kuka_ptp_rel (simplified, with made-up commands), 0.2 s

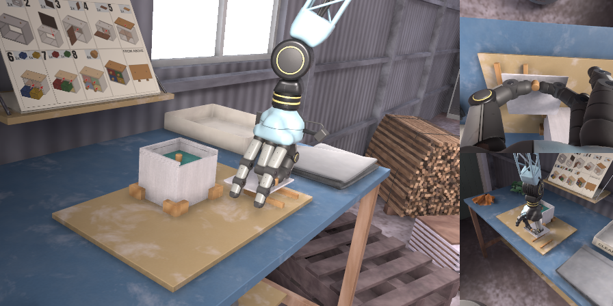R joints 8 48 16 112 -28 24 -69, 661 57 876, 1 1 -100, -15 99 1, 10, tips 0 -20 157, 30 104 172, 0 13 160, -30 105 172. Torso joints 611. Camera 131 775 1246, 65 -69 -33, -70 -70 10

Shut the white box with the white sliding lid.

PTP_REL {A1 -2.86, A2 -1.79, A3 1.11, A4 0.41, A5 1.21, A6 0.49, A7 2.63}
GRIP(0.0)
SET_thumb({thumb_x 0.0, thumb_y 3.0, thumb_z -2.0})
SET_index({index_x 0.0, index_y -4.3, index_z 1.8})
SET_middle({middle_x 0.0, middle_y -4.0, middle_z -3.0})
SET_ring({ring_x 0.0, ring_y -2.7, ring_z 1.3})
